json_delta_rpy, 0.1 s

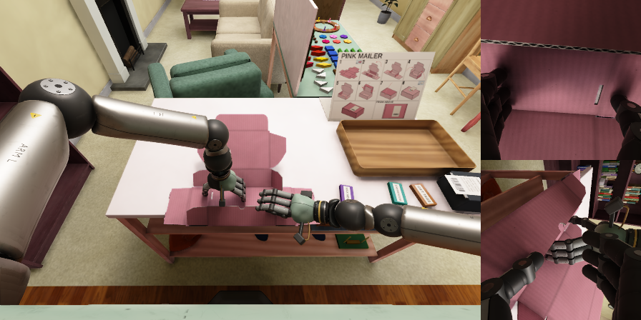R 415 -82 888, 31 85 -42, 0 44 90, 44, tips 0 -29 144, 23 33 147, 0 33 147, -23 33 147. L 498 56 820, 8 -2 -100, 1 100 -2, 119, tips 0 69 145, 23 -68 147, 0 -67 147, -23 -68 147. Base. Head 0 52. Camera 126 -1 1485, 62 0 -78, 0 -100 0

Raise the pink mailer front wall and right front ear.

{"right": {"position": {"x": 0.5, "y": 0.0, "z": -0.2}, "grip": 0.37, "thumb": {"thumb_x": 0.0, "thumb_y": -1.5, "thumb_z": -0.2}}, "left": {"grip": 0.83}}
